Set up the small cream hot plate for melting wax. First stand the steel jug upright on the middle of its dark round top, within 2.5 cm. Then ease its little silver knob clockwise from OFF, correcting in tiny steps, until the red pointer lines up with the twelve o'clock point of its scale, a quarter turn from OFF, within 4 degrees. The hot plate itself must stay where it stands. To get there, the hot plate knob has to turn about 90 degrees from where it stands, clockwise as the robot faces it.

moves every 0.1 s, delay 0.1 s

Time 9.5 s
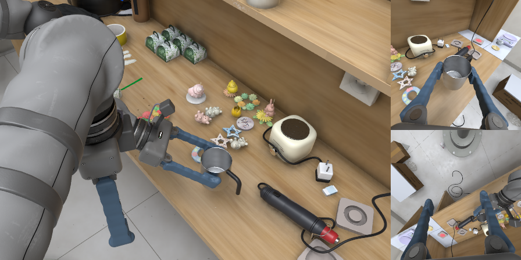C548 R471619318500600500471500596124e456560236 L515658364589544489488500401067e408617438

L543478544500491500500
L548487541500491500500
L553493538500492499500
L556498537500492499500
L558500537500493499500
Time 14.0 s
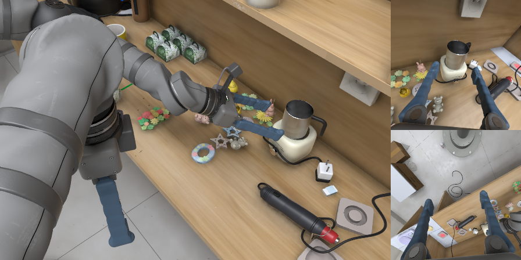C548 R471619318500600500471500596124e456560236 L548661399588546514518495402088e419611427

L486525476485484507500
L487527477485483507500
L488524479486484507500
L489522481487486506500
L492517485490489504500
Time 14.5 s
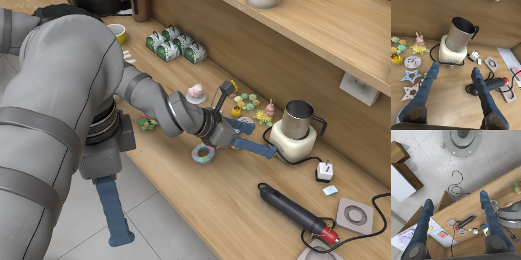C548 R471619318500600500471500596124e456560236 L542671389578559522542477412088e420618416

L494513489494492503500
L498508494
L500505497499498501500
L502505500
L503504500
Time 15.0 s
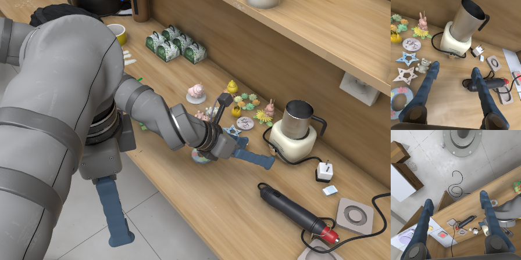C548 R471619318500600500471500596124e456560236 L540675385574563524550473418088e421620412

hold
hold
hold
hold
L503503502499500500460
L505507504498501501460
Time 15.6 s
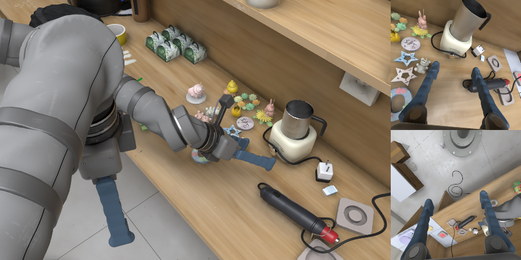C548 R471619318500600500471500596124e456560236 L541677385574563524550473418088e421620411

L511513508496501502460
L515518511494501502460
L518522513493502502466
L519522514493502502500
L518519512494502501500
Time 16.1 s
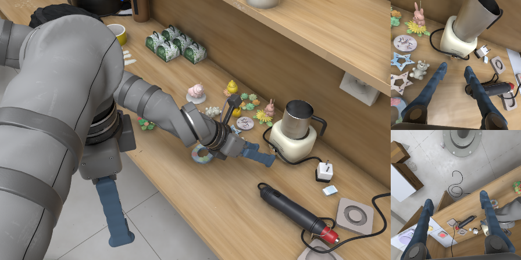C548 R471619318500600500471500596124e456560236 L546683389573566519549469419048e423618407

L516513511495501500500
L513507509495500498500
L511502507493500497500
L508500505490500494500
L506498503487500492500
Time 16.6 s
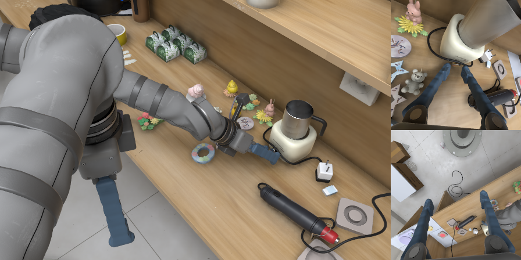C548 R471619318500600500471500596124e456560236 L552687393574567512548461421030e426616399

L503499503485500491500
L503498502484500490500
L502499502486500492500
L501500502490500493500
L502500501494500496500
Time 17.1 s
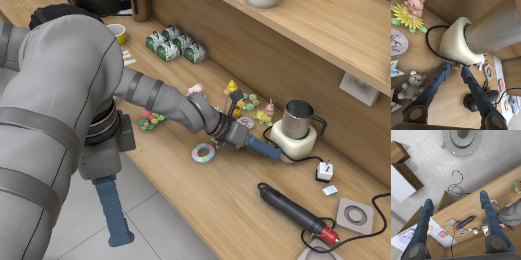C548 R471619318500600500471500596124e456560236 L553686394581559500542441431030e423619406

hold
hold
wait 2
L501501500500500500479
hold
hold
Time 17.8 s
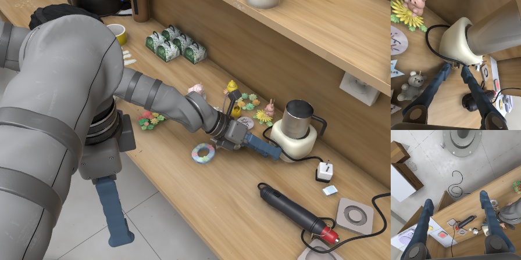C548 R471619318500600500471500596124e456560236 L553686394582557498541438433030e422620408

hold
hold
hold
L500501500501500500500
L500501500503500502500
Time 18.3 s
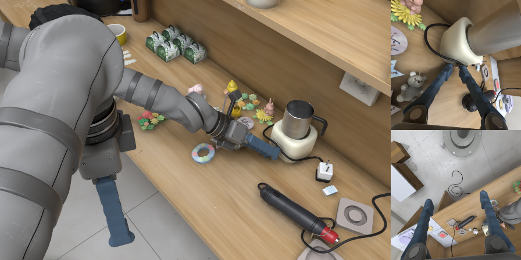C548 R471619318500600500471500596124e456560236 L553686394583556498541438433019e422620407

L500501501507500504500
L499501501512500507500
L499501501515500509500
L500501501517500510500
L500501500516500509500
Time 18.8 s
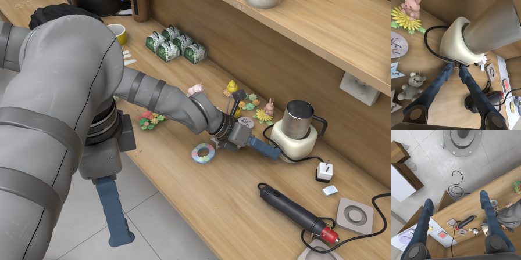C548 R471619318500600500471500596124e456560236 L553686394577564507546452425019e425616401

L500501500512500507500
L499501500508500504500
hold
L500501500502500501500
hold
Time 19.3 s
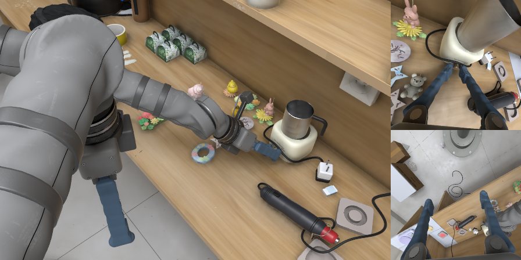C548 R471619318500600500471500596124e456560236 L553686394573567515549464420019e428614394

hold
hold
hold
L500500500
hold
hold
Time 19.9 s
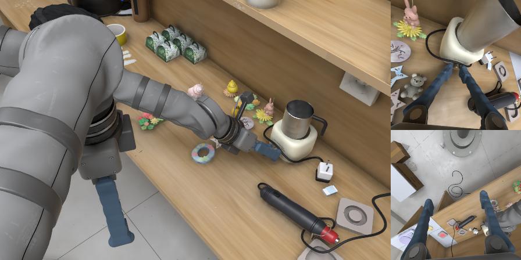C548 R471619318500600500471500596124e456560236 L553686394572567515549465420019e428613393

hold
L500500500500500500510
L500500500500500500509
hold
hold
hold
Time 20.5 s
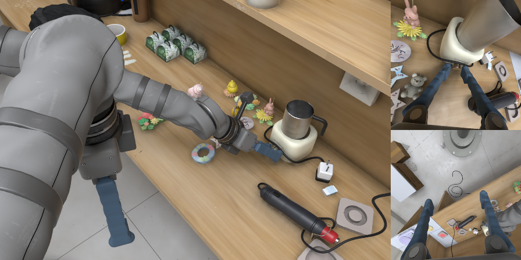C548 R471619318500600500471500596124e456560236 L553687394572567515549465420028e428613393

L501500500498500499500
L501500500496500498500
L500501500492500495500
L500500500488500492500
L500500500484500490500
L500500500483501490500
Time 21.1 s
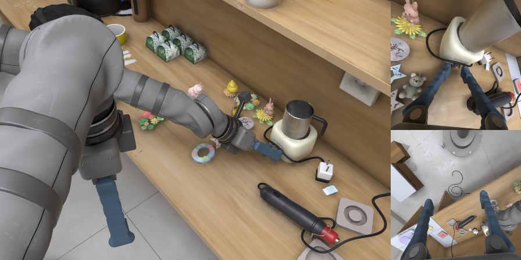C548 R471619318500600500471500596124e456560236 L553687394575565511547458423028e426615398

L500499500485501491500
L500499500488501493500
hold
L500500500496500498500
hold
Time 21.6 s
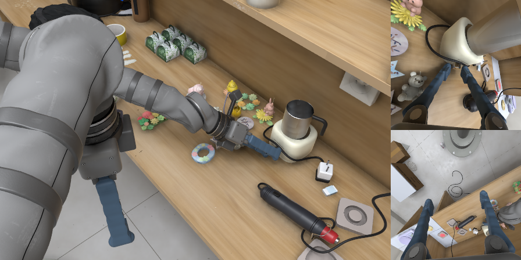C548 R471619318500600500471500596124e456560236 L553686394582557498541439432028e422620407

hold
hold
L500501500500500500481
hold
hold
hold
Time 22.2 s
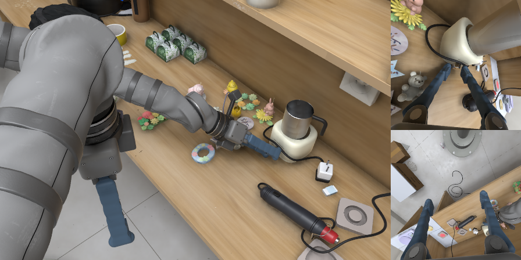C548 R471619318500600500471500596124e456560236 L553686394583556497540438433019e422620407

L500500500
L500500500501500501500
L500500500503500502500
L500501500506500504500
L500501500509500505500
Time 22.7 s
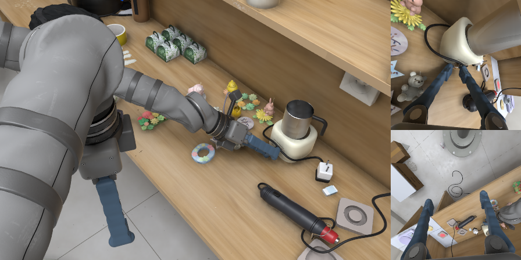C548 R471619318500600500471500596124e456560236 L553686394582557498541439432019e422620407

L500501500511500507500
L500501500513500507500
L500501500513500508500
L500501500513500507500
L500501500511500506500
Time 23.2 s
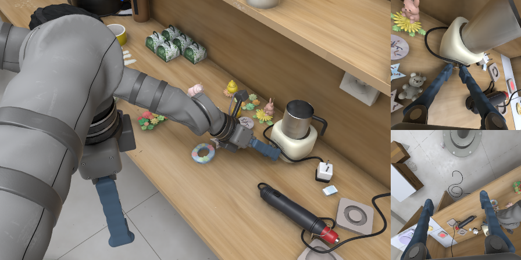C548 R471619318500600500471500596124e456560236 L553686394575565510547457423019e426615399

L500501500508500505500
L500500500505500503500
hold
hold
hold
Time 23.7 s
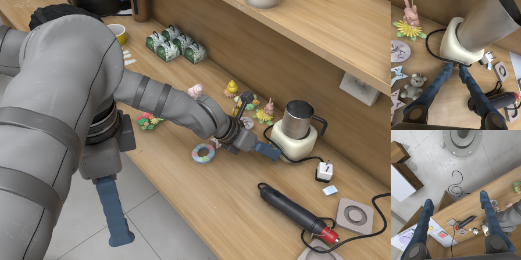C548 R471619318500600500471500596124e456560236 L553686394572568515549465420019e428613393

L500500500500500500510
L500500500500500500509
hold
hold
L500500500
L500500500498500499500
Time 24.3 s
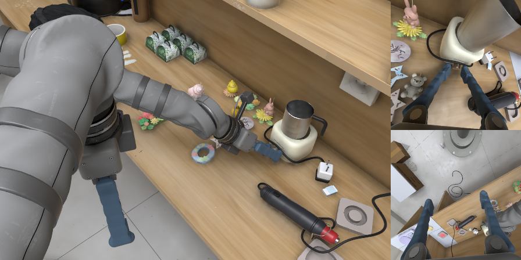C548 R471619318500600500471500596124e456560236 L553687394572568515549465420028e428613393

L500500500496500498500
L501500500492500495500
L501500500488500492500
L500500500484500490500
L500500500483500490500
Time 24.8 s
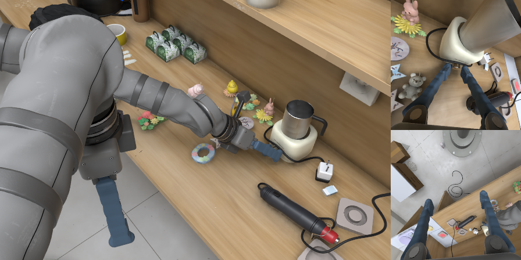C548 R471619318500600500471500596124e456560236 L553687394577563508546453425028e425616401

L500499500485500491500
L500499500489501493500
L500499500493501495500
L500500500
L500500500498500499500
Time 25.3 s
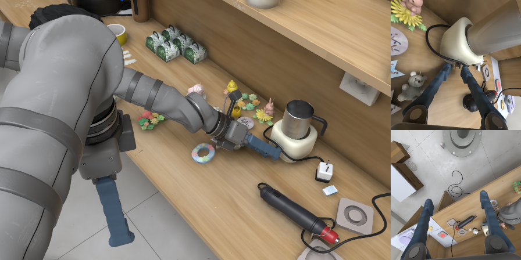C548 R471619318500600500471500596124e456560236 L553686394583556498541438433028e422620407

hold
hold
hold
L500501500500500500481
hold
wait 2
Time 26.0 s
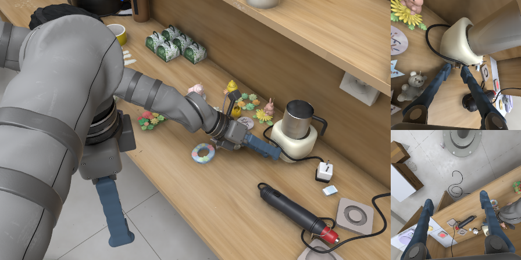C548 R471619318500600500471500596124e456560236 L553686394583556498541437433026e422620407

hold
L500500500
L500500500501500500500
L500500500502500501500
L500500500505500503500
L500500500508500505500
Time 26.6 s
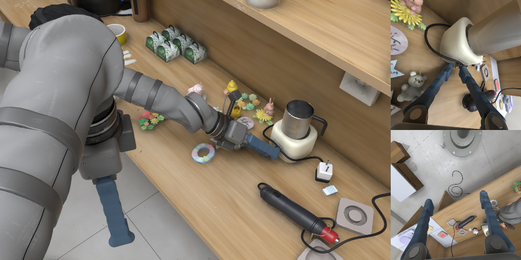C548 R471619318500600500471500596124e456560236 L553686394583556498541438433019e422620407

L500501500510500506500
L500501500512500507500
L500501500513500507500
L500501500513500508500
L500500500512500507500
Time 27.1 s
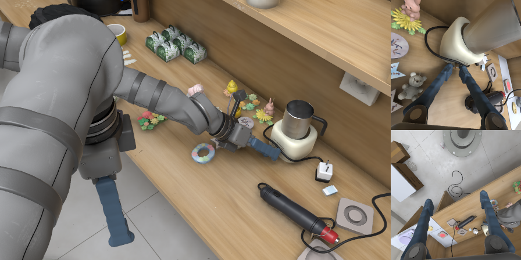C548 R471619318500600500471500596124e456560236 L553686394577564508546453425019e426616400

L500500500510500506500
hold
L500500500
hold
L500500500501501500500
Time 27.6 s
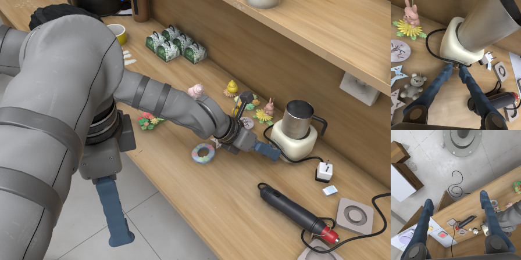C548 R471619318500600500471500596124e456560236 L553687394572567515549464420019e428613393

hold
hold
L500500500500500500510
L500500500500500500509
hold
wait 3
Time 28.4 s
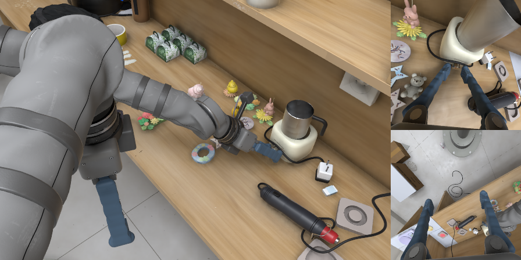C548 R471619318500600500471500596124e456560236 L553687394572567515549465420028e428613393

hold
L500500500498500499500
L501500500496500498500
L501501500492500495500
L501500499488500493500
L500500500484500490500
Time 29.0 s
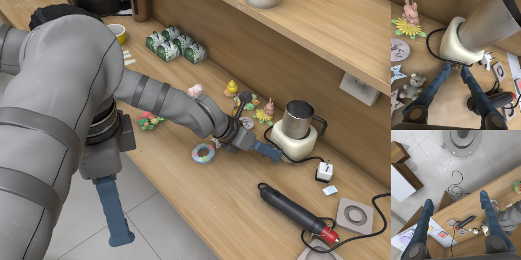C548 R471619318500600500471500596124e456560236 L553687394574566512548460422028e427614396

L500499500483500490500
L500499500485500491500
L500499500489501493500
L500500500493500495500
L500500500
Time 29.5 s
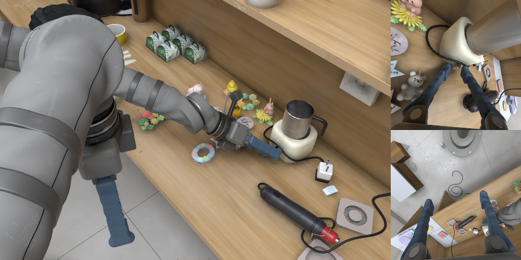C548 R471619318500600500471500596124e456560236 L553686394582558499542440432028e423619406

L500500500498500499500
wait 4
L500501500500500500481
hold
hold
hold
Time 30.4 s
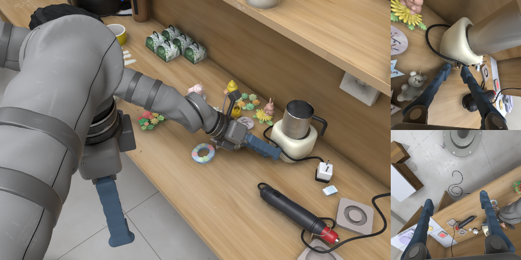C548 R471619318500600500471500596124e456560236 L553686394583556498541438433028e422620407

hold
L500500500
L500500500501500501500
L500500500503500502500
L500500500506500503500
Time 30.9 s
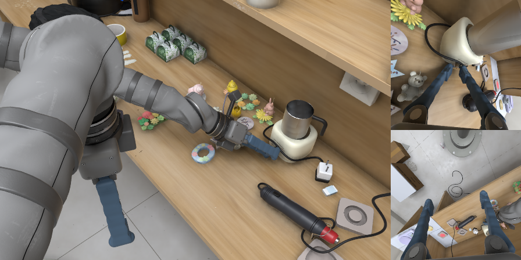C548 R471619318500600500471500596124e456560236 L553686394583556498541438433019e422620407

L500500500510500506500
L500500500514500508500
L500501500516500509500
L500501500516500509500
L500500500513500507500
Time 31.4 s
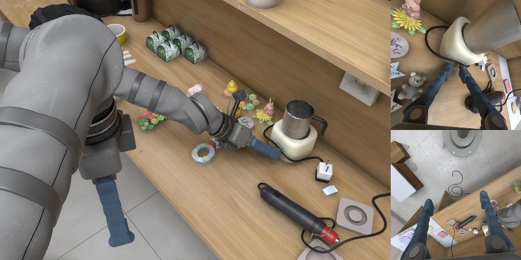C548 R471619318500600500471500596124e456560236 L553687394577563506546451426019e425617402

L500500500509501505500
hold
L500500500
hold
hold
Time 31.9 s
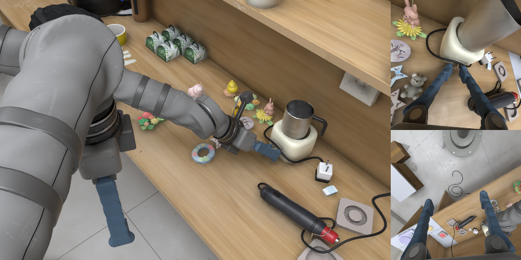C548 R471619318500600500471500596124e456560236 L553687394573567514549464420019e428614394

L500500500500500500510
L500500500500500500509
hold
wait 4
L500500500498500499500
L500500500494500497500
